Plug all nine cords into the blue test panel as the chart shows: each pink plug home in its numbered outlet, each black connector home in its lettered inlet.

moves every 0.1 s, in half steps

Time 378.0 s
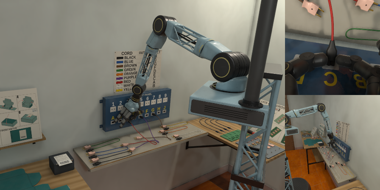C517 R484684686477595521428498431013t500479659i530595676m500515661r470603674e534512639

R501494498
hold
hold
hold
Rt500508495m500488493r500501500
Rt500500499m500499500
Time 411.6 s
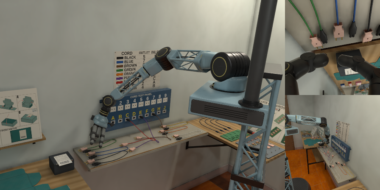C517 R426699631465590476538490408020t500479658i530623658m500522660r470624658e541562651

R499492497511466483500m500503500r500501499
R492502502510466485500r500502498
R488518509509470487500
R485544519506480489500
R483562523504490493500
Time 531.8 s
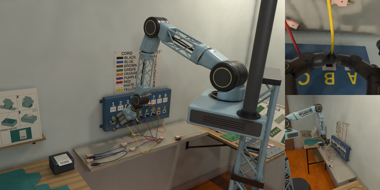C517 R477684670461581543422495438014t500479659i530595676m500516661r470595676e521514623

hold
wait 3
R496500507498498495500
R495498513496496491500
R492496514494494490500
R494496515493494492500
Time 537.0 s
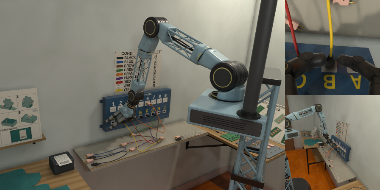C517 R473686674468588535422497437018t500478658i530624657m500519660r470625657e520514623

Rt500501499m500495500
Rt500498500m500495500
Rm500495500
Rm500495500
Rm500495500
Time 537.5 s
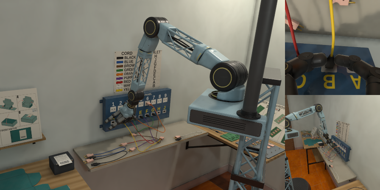C517 R473686674468588535422497437012t500477658i530624657m500513660r470625657e520514623

Rm500495500
Rm500498500
Rt500507497i500498502m500493496r500497502
Rt500512494i500493506m500486491r500493506
Rt500516492m500480486r500493506
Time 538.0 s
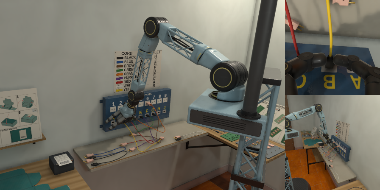C517 R473686674468588535422497437011t500477659i530621660m500511661r470621660e520514623

Rt500516492i500492506m500479486r500492506
Rt500516491i500492506m500478485r500492506
Rt500517490i500492506m500477484r500492506
Ri500492505m500476484r500492505
R498498499i500492505r500492505
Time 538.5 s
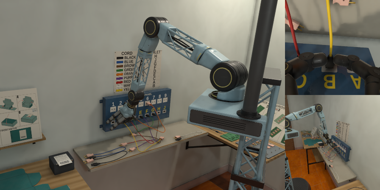C517 R474685674468588535422497437010t500478659i530609669m500511661r470609669e520514623

R497496501i500492505r500492505
R495496504t500518490i500492505r500492505
R492498510i500492504r500492504
R491500513r500493503
R488498514
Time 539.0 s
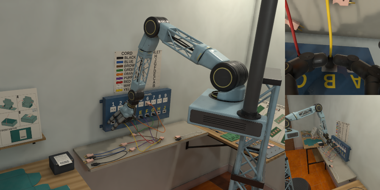C517 R474685674468588535422497437009t500479659i530598675m500511661r470597675e520514623

R486498517i500496502r500496502
R486498517
hold
hold
R492498510
R494498506
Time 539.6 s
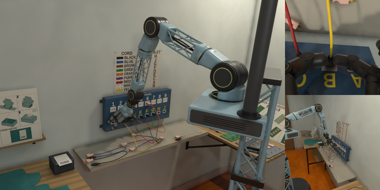C517 R473685675469588535422497438009t500479659i530595677m500511661r470594676e520514623

hold
hold
R498500504t500515492i500503498m500479486r500503498
R499500502t500508496i500514492m500492493r500515492
Rt500498499i500522487m500507497r500521488
Rt500495501i500521487m500512499r500520488
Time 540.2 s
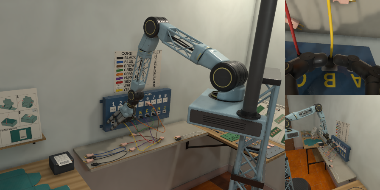C517 R473685675468588535422497437009t500479659i530606670m500512660r470606670e520514623

Rt500494501i500516489m500514500r500516489
R501496498t500494499i500511491m500509501r500512490
R507484492e514482503
R512470482t500505498m500498500r500503497e518468496
R524466470t500508500m500495500e512460486
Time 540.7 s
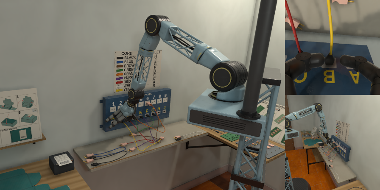C517 R474682673468588535422497437026t500474657i530624657m500524660r470620661e523511623

R531470456t500506500e508460482
R538480443t500504500m500495500e504466480
R544488437t500502500m500495500e501472478
R547490437m500495500e500476479
R545492436t500503500m500495500e499478481
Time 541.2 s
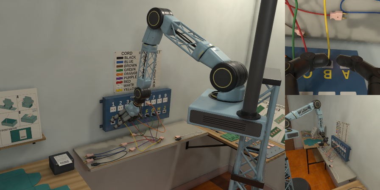C517 R484676658468588535422497437012t500481658i530625657m500516660r470621660e524502618

R545492436498500499500t500503500m500496500e498480483
R547492435t500504500e500482484
R551490437500498500500t500500499m500498499e506482489
R553482445500496500500t500502498i500498502m500496498
R560464469498488504500t500498499i500499501m500500499r500504496
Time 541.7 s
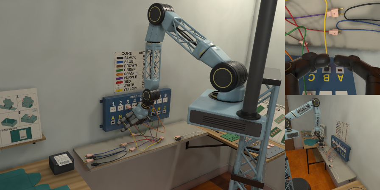C517 R497673641467588535423496436005t500483657i530624657m500512659r470621660e526496614

R568448497499478506500t500493500m500508500
R565442522498474508500t500489501i500501499m500514501r500505496e597448540
R557444534498474508500r500503497e587450525
R550448537499476506500m500508501r500504496e579456519
R549456536497476505500r500501499e574464518
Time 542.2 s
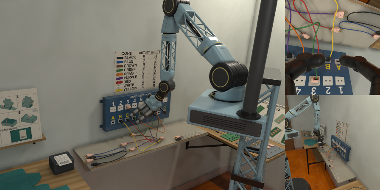C517 R513658645455586526439492421026t500474657i530624657m500524660r470624658e547483621

R552464538497476505500e584472526
R552472538497474505500e598482538
R555484537498470504500e603492545
R558494539498468504500
R561504538499468502500
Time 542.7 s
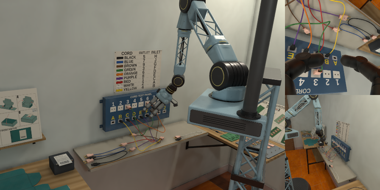C517 R527652654447584511462488408029t500473658i530625657m500525660r470625657e571479630

R559512537500468500500
R561518538500466500500e534526533
R564520538499464502500e507532529
R566522539500462500500
R566522539500462500500
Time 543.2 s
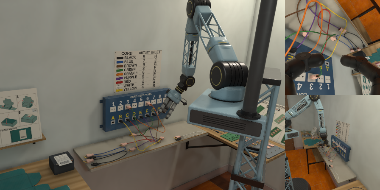C517 R544657663446584494494488401029t500473658i530625657m500525660r470625657e580486639

R567520540500464500500
R567522537499464497500
R565524536499464497500
R562526537500464500500
R559540537500464500500
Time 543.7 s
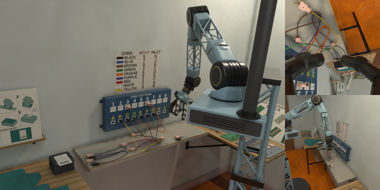C517 R560662672451584477524488404029t500473658i530625657m500525660r470625657e582497648

R553558536500466500500
R535574531501472498500
R520582525501480498500
R510586519503486499500e504582534
R506586515502490501500e508582532
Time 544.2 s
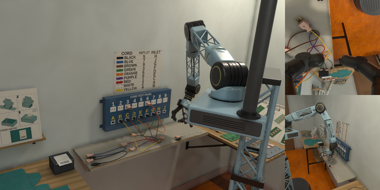C517 R572682680459584464550488414029t500473658i530625657m500525660r470625657e583519659

R506586515500490500500e501584528
R505586516501490498500e498584524
R505586516503490499500
R506584515503490499500
R505572512503490499500
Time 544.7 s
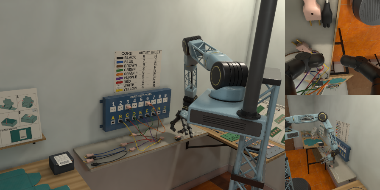C517 R574706684463583459559487420029t500473658i530625657m500525660r470625657e583543665

R503554511503494499500
R501530507503498499500
R502510501
hold
hold
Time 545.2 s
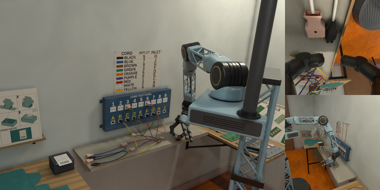C517 R574713686464584459562488422029t500473658i530625657m500525660r470625657e582551666

R496520500500502500500
R496538500500506500500
R508536507
R521518516
R528506520
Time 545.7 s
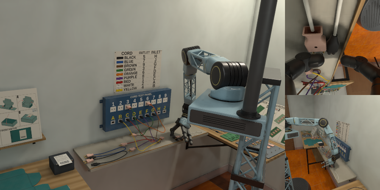C517 R575720687463584460559488421029t500473658i530625657m500525660r470625657e584557667

R531502522e525512505
R532500525e529510505
R532500525e524512506
R530500524
R530500524
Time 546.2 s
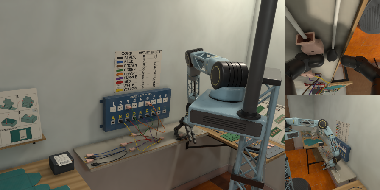C517 R584720694463584460560488421029t500473658i530625657m500525660r470625657e590561667

R532500525500498500500
R532500525
R529500523
R524502518t500500501
R508500502498498499500
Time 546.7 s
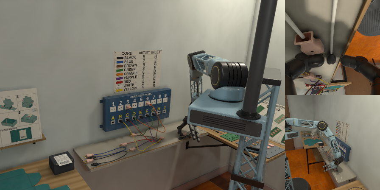C517 R592720700464584459560488421029t500473658i530625657m500525660r470625657e594565668

R489500487498494499500
R477500480497492501500
R478498481497494501500
R488498489
Rt500500499
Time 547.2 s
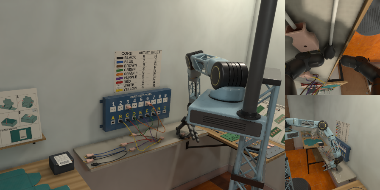C517 R588720696466583456564487424029t500473659i530625657m500525660r470625657e591564668

hold
hold
R494508499503500499500
R488514500504502500500t500502500m500499500
R489510499t500505500m500495500
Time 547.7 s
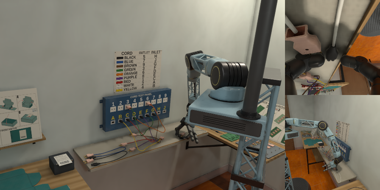C517 R587722696465584458564488424028t500473657i530625657m500525660r470625657e590565667

hold
hold
R500502500t500503501m500497501
Rt500500499i500499501m500497499r500499501
Rt500505497i500494505m500488495r500495504
Rt500510494i500493506m500481489r500493506
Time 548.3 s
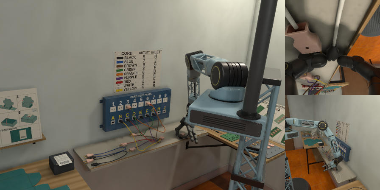C517 R586722696465584458563488424017t500478657i530622659m500518659r470622659e590565667

Ri500492506r500493506
Rt500510496i500492506m500485493r500492506
Rt500509496i500492506m500486494r500492506
Ri500492505m500488495r500492506
R499500497t500507497i500492505m500489496r500492505
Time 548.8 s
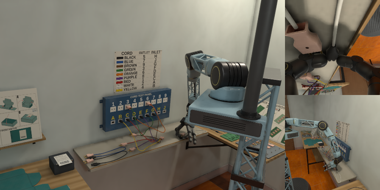C517 R586722696465584458563488424016t500479657i530610668m500517659r470611668e590565667

R489496491t500505498i500492505m500491497r500492505
R477494483t500504499i500492505m500494498r500493504
R469494481501502498500t500501499i500492505m500498499r500493504
R469498478t500501500i500496502m500499500r500497501e485484498
R468500480500502500500i500503498r500501499
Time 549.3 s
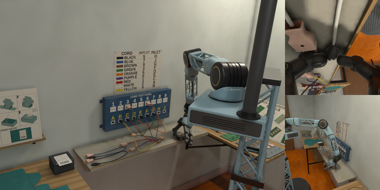C517 R580721692465584459562488423017t500478657i530600674m500518660r470601673e586561667

R469500478499504502500t500502499i500507496m500497499r500506497
R469504481i500508496r500507496
R476508485500502500500t500502499i500504498m500498499r500503498
R485506490t500501500i500498501m500500501r500498501
Rt500499500i500494503m500501501r500495502
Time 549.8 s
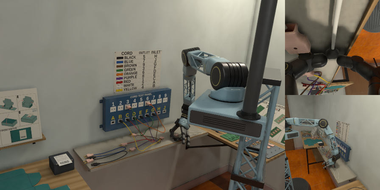C517 R574721688464584460561488421016t500478657i530607670m500518659r470607670e584559667

Rm500501501r500496502
Rt500498500m500501500
Rt500498500m500501500
Rt500496500m500504500
Rt500494501i500507496m500506500r500507496
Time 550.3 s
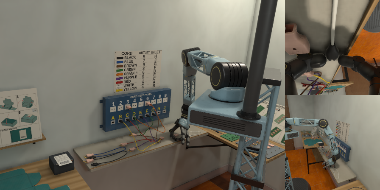C517 R574722688464584460561488421022t500476657i530602672m500521660r470603672e583559667

Rt500494501i500514491r500513492
Rt500494502i500516490m500505501r500517489
Ri500514490r500513490
Rt500496502i500509492r500509493
Ri500505495m500502501r500504496
